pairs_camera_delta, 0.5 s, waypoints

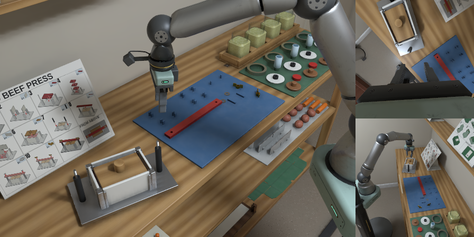R -50 -46 1039, -5 78 63, -21 -62 76, 48. Base. Camera 892, -1 -78 -63

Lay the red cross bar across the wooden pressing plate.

position x=+50 y=-45 z=+92 rotation rx=+0.3 ry=-8.7 rz=-9.0 | base forward=+0 left=+0 turn_left=+0.0
